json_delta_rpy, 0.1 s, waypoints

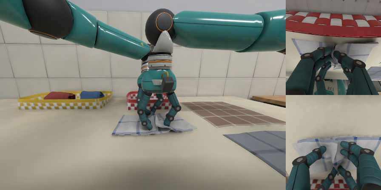R 435 -60 801, 2 0 -100, -5 100 -1, 36, tips 0 -27 146, 12 26 146, -12 26 146. L 511 -47 806, -40 0 -91, 0 -100 0, 0, tips 0 8 144, 12 -10 146, -12 -8 146. Base. Head -3 12. Camera 185 -5 935, 98 -5 -21, -5 -100 0

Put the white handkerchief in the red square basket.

{"right": {"position": {"x": 0.0, "y": 0.0, "z": -4.2}, "rotation": {"roll": 0.0, "pitch": -0.6, "yaw": 0.0}, "grip": 0.28, "thumb": {"thumb_x": 0.0, "thumb_y": -0.2, "thumb_z": 0.0}, "index": {"index_x": 0.0, "index_y": -0.7, "index_z": 0.0}, "middle": {"middle_x": 0.0, "middle_y": -0.2, "middle_z": -0.1}}, "left": {"position": {"x": -0.2, "y": -0.7, "z": 0.4}, "thumb": {"thumb_x": 0.0, "thumb_y": -7.7, "thumb_z": -3.3}, "index": {"index_x": 0.0, "index_y": 4.9, "index_z": -1.7}, "middle": {"middle_x": 0.0, "middle_y": 6.8, "middle_z": -2.9}}, "base": {"forward": -0.1, "left": -0.4, "turn_left": 0.0}, "head": {"pan": 0.1, "tilt": 0.2}}
